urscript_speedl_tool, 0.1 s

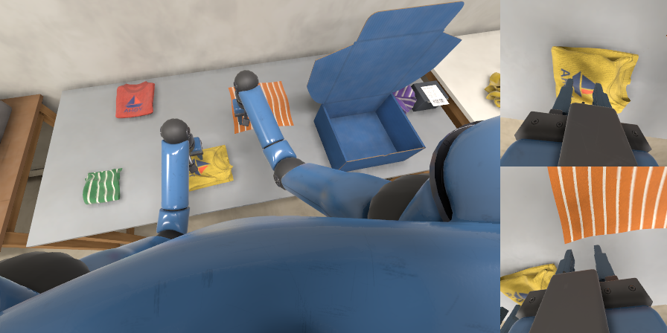R -18 702 521, -2 99 10, 98 0 18, 40. L -218 703 348, -3 99 14, 98 0 20, 40. Base. Camera 1594, 0 92 40, 100 0 0

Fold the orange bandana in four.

speedl(in_tool([0.000, 0.000, 0.000, 0.00, 0.00, 0.00]), a=5) # right
rq_move(147) # right
speedl(in_tool([0.000, 0.000, 0.000, 0.00, 0.00, 0.00]), a=5) # left
rq_move(148) # left
set_base([0.032, -0.189, 0.00])
